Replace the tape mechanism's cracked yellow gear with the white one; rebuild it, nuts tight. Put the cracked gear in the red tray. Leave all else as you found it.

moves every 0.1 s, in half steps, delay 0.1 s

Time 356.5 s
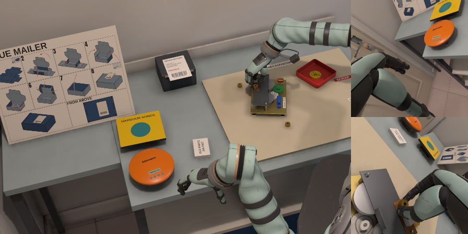C546 R545790562500600500403500474003t512528605i513550606m506536559e633735541 L499758434500600500592500460080t513510603i518411604m503411605e550770387

R503498497500600500500t502509497m500500497
R501496497501602502500
R499496498501598502500e484568459
R500496500503578501500m500500498
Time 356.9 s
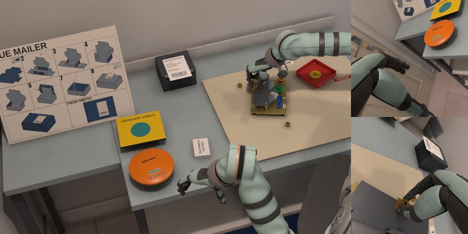C546 R545790562500600499412500547003t513529604i513551606m506537555e638739538 L499758434500600500592500460080t513510603i518411604m503411605e550770388

R502496499502552499500
R501496497502528499500
Rm500501499
hold
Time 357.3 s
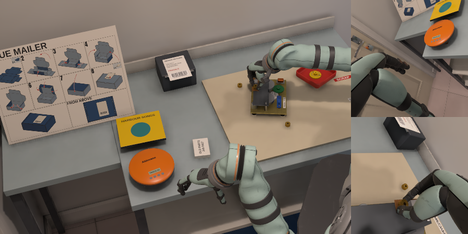C546 R545790562499600500439500579003t513527604i513550606m506537554e634748532 L499758434500600500592500460080t513510603i518411604m503411605e549770387

hold
R501496497500496500500t500508498i501490497
R503496495500486500500t500503499i500497499
R503496495500454500500t500499500i500501500
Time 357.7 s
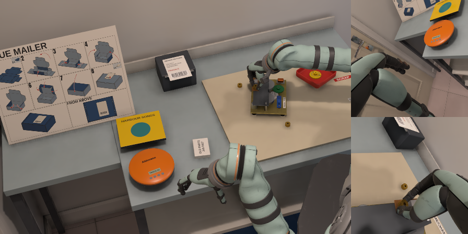C546 R545790562499600500439499579004t513527604i513550606m506538553e634748532 L499758434500600500592500460080t513510603i518411604m503411605e549770387

R503496495499418498500i500501500
R505496496500400500500t500497500i500501500
R504496499500398500500t500497500i500501499e502436537
R501494502501400502500t500496500i500502499
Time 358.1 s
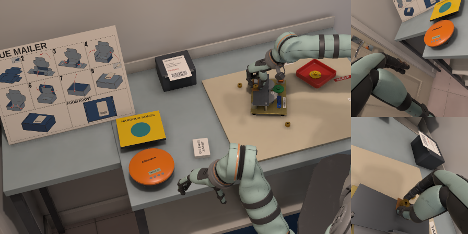C546 R545790561500600500407500537007t513526604i513554607m506538553e638736539 L499758434500600500592500460080t513510603i518411604m503411605e549770387

R498492501499400503500t500498500
R497494499498400501500
R497494497501406502500i500502500m500499502
R499494496501440502500i500501500m500499506
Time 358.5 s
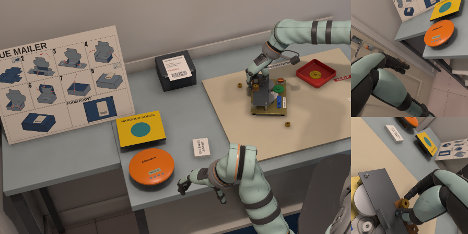C546 R545790562500600500407500463011t513523604i513556606m506538553e631732543 L499758434500600500592500460080t513510603i518411604m503411605e549770387

R501494496500478500500i500499500m500498506
Rm499500503
Rm499500502
Rt499502500i500496500m499501504
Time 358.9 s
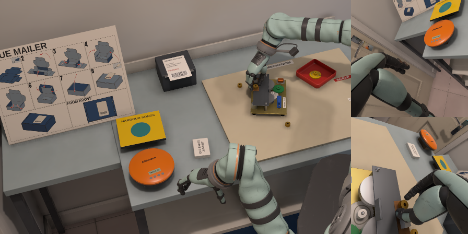C546 R545789562499600500420499439010t513523604i513556606m506536558e625733544 L499758434500600500592500460080t513510603i518411604m503411605e550770387

Rt500505500i501493500
R500498500500502500500
Rt500504500i501493499
R501496497500504500500t500501500i500496499
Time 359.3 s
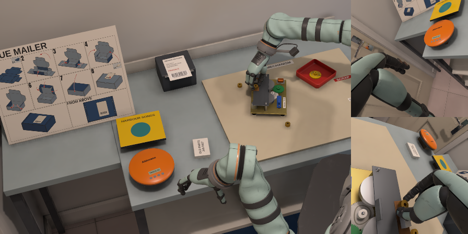C546 R545789562499600500420499440005t513526605i513551606m505537562e625733544 L499758434500600500592500460080t513510603i518411604m503411605e549770387

R503496497500506500500t500505498i501492497m500500499
R502496499500510500500t501510497i502489496m500500497
R502496499500526500500t501511497i502488496
R504496499500548500500
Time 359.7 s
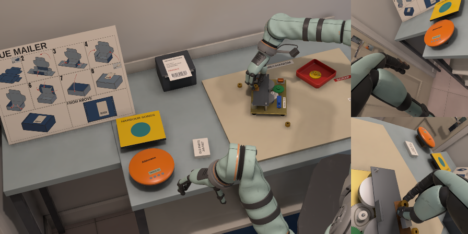C546 R545789562500600500417499444004t512527604i513550606m505537561e626733544 L499758434500600500592500460080t513510603i518411604m503411605e549770387

R506496500502574499500m500500497e552492493
R506496498502592499500t502509497
R503498497500600500500e540492493
R503498497499600503500t502507497m501500497
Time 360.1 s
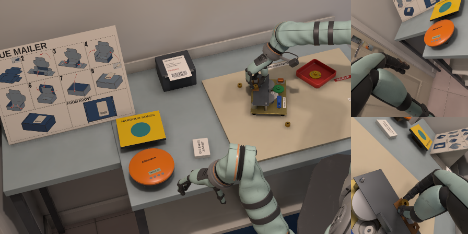C546 R545789562501600500400501492003t512529604i513551606m505537558e636730543 L499758434500600500592500460080t513510603i518411604m503411605e550770388

R501498497501602502500
R501496497501600502500e485574461
R502494499503578501500i502487495m500500498
R502496499502552499500
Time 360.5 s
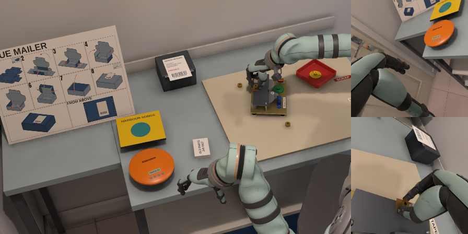C546 R545790562499600499422500563003t513528604i513551606m506537555e637739537 L499758434500600500592500460080t513510603i518411604m503411605e550770388

R501496497502528499500
Rm500501498
hold
hold
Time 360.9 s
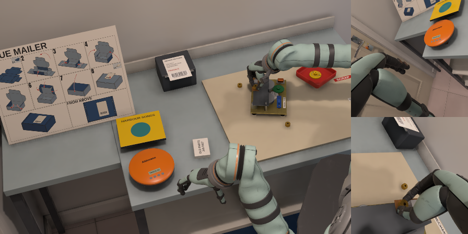C546 R545790562499600500440500580004t513527604i514550605m506537553e634745534 L499758434500600500592500460080t513510603i518411604m503411605e550770388

R503496497500496500500t500507498i501491497
R503496497500488500500t500502499i500497499
R503496495500454500500t500499500i500501500m500500501
R503496495499416498500t500498500i500501500
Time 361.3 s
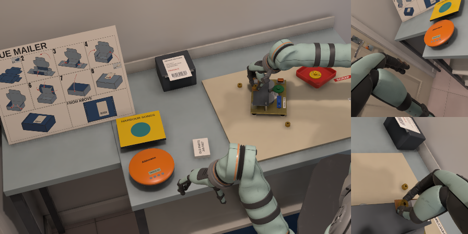C546 R545790562499600500437499577005t513527604i514550606m506538552e635744535 L499758434500600500592500460080t513510603i518411604m503411605e550770387

R504496494499400498500t500497500i500501500
R504496499500398500500i500500499e499434534
R501494502501400502500t500499500
R499494503501400502500t500501500
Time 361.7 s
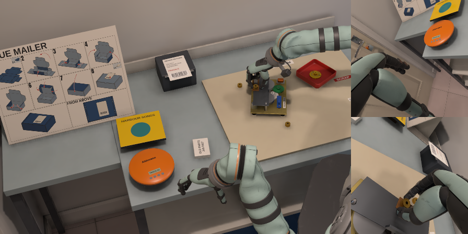C546 R546790561501600500402501519009t513525604i513555606m506538553e638730542 L499758434500600500592500460080t513510603i518411604m503411605e549770387

R497494499501398502500
R499494496499404503500i501498500
R499494496499440503500
Rt500499500i500502500m500499502
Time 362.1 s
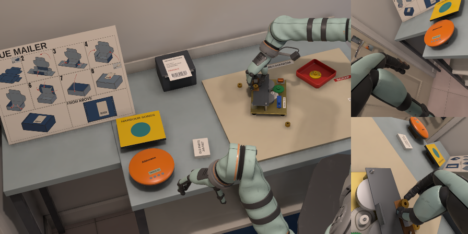C546 R545790562499600500415500448008t513525604i513553605m506538553e627731545 L499758434500600500592500460080t513510603i518411604m503411605e549770387

hold
Rm500499502
Rt499501501i499498500m499499508
R501496497t499503501i499496500
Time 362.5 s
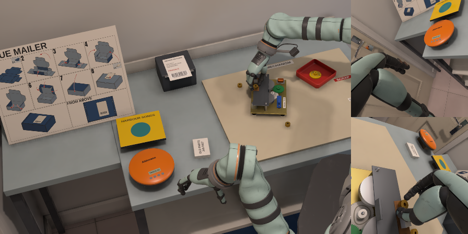C546 R545789562499600500420499440009t513525604i513555605m506537555e625731545 L499758434500600500592500460080t513510603i518411604m503411605e550770387

Ri500496500
Rt500505500i500495500m500501502
R501496497500502500500t500500499i500495500
R501496497500506500500t500502499i500498499
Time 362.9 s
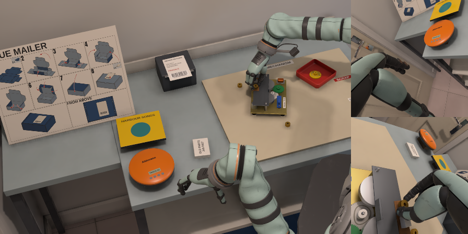C546 R545789562499600500420499440005t513526605i513552605m505536562e625731545 L499758434500600500592500460080t513510603i518411604m503411605e549770387

R501498497500510500500t501507498i501495498m500500499
R502498499502526499500t501512497i501492497m500500497
R504496499500548500500t502512497i502490497
R506496498500570500500t501511497m500500497
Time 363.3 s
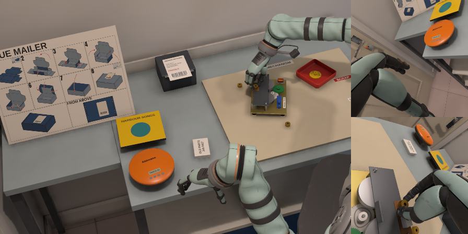C546 R545790562499600500414500449004t513527604i513550605m505537561e628731545 L499758434500600500592500460080t513510603i518411604m503411605e549770387

R504498499500588500500i502489496m500500497e546476499
R503498497500596500500t501509497
R503498495500596500500m500500497e523512488
R501498497500596500500
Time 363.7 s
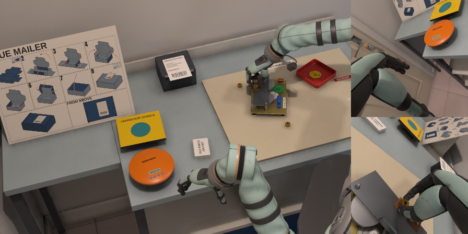C546 R545790562500600500400500509003t512529604i514552606m505537558e637726544 L499758434500600500592500460080t513510603i518411604m503411605e550770388

R500496500501596502500
R500494500503576501500m500500498
R500494500503550501500
R502496499502526499500
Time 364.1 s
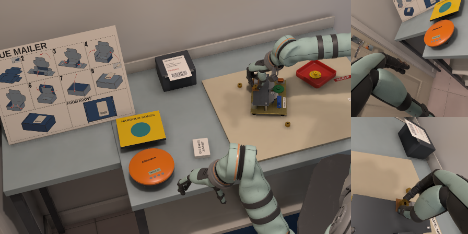C546 R545789562499600499427500568003t512528604i514551605m505537556e636737539 L499758434500600500592500460080t513510603i518411604m503411605e549770388

R502496499t502510497m500501498
hold
hold
R501496497500498500500t500505499i500495499
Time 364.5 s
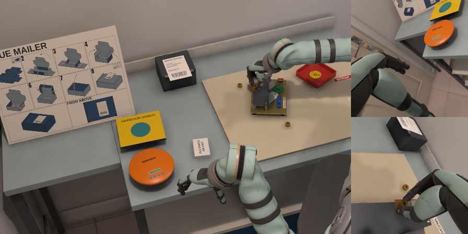C546 R545790562500600500435500576004t513528604i514551605m505538553e635740538 L499758434500600500592500460080t513510603i518411604m503411605e550770388

R501496497500488500500t499500500i500499500m500499501
R503498497500454500500t500499500i500501500
R503498497500420500500t500498500i500501500
R505498496500404500500t500498500i500502500e509428533
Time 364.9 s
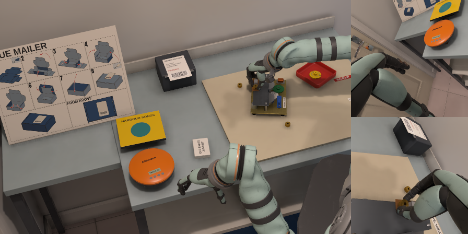C546 R545790562500600500424500565005t513527604i513552606m505537554e637736540 L499758434500600500592500460080t513510603i518411604m503411605e549770388

R504496499500402500500t500498500
R500494500500404500500i501500499
R498492501501404502500i501499499
R497494499499402503500
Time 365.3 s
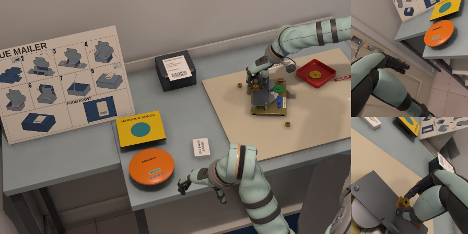C546 R546790562501600500400501498008t513525604i513555606m505537554e635724546 L499758434500600500592500460080t513510603i518411604m503411605e549770388

R499494496499408503500
R498494494499442503500i500499500
R500496494500480500500t500499500i499500500m500500503
Rm500500505
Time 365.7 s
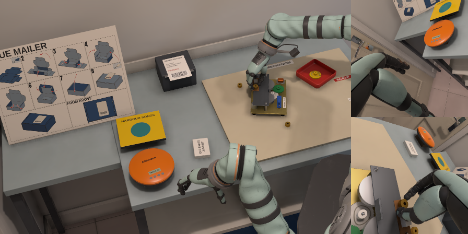C546 R545790562499600500419499441008t513525604i514554605m505537554e625729546 L499758434500600500592500460080t513510603i518411604m503411605e550770388

Ri499501500m500500505
Rt500502500i499499500m500500506
Rt500505500i500496500
hold
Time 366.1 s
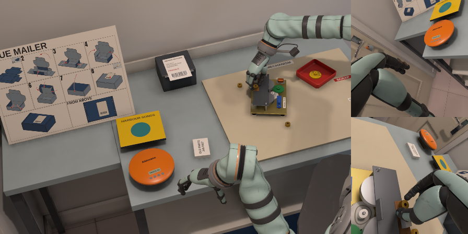C546 R545790562499600500420499440009t513524604i513555605m505537559e625729546 L499758434500600500592500460080t513510603i518411604m503411605e550770388

R499496498500502500500t500502500i500496500
R501496497t500501500i500499500
R501496497500504500500t500505499i500497499
R501496497500510500500t501510497i501493497m500500498
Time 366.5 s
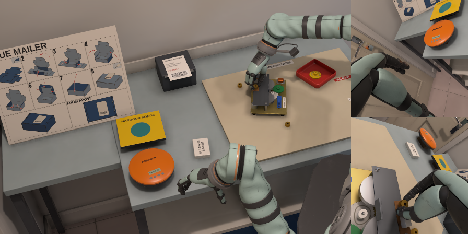C546 R545790562499600500419499441006t513526605i513552605m505537562e625729546 L499758434500600500592500460080t513510603i518411604m503411605e550770388

R502496499500526500500t501512496i502490497m500500497
R502496499500546500500
R504496499502568499500t501507498i501494499m500500497
R504496499502586499500t501507498i501493498e544470500
